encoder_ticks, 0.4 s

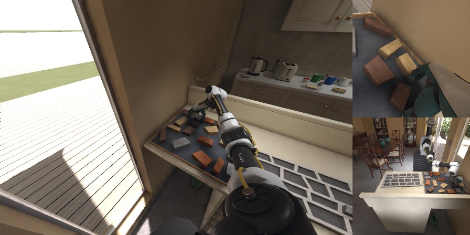R joints 43 53 58 70 -88 -54, 496 -578 955, 0 1 -100, 84 54 0, 71, tips 15 4 124, 24 89 125, 6 90 125, -10 40 66, -21 39 59. Torso joints 348. Base. Head -38 36. Camera 78 -60 1463, 62 -49 -61, -61 -79 2
2539,2648,2713,2850,1049,1434,71,15,4,124,24,89,125,6,90,125,-10,40,66,-21,39,59,348,0,0,2048,1617,2456

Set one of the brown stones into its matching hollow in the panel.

2533,2621,2671,2829,1082,1389,71,15,4,124,24,90,125,6,89,125,-10,40,66,-21,39,59,348,0,0,2048,1619,2456
